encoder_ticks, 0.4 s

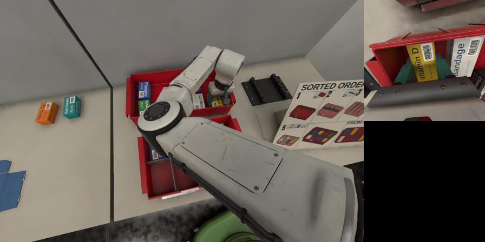R joints -34 62 98 85 -62 -81 -43, 775 -130 837, 0 0 -100, 22 97 0, 50. Torso joints 513. Base. Head -24 65. Camera 498 170 1412, 39 -17 -90, -41 -91 0
1658,2749,3165,3020,1344,1129,1564,50,513,0,0,2048,1774,2784

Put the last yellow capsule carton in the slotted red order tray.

1651,2799,3132,3083,1300,1072,1534,43,514,0,0,2048,1774,2784
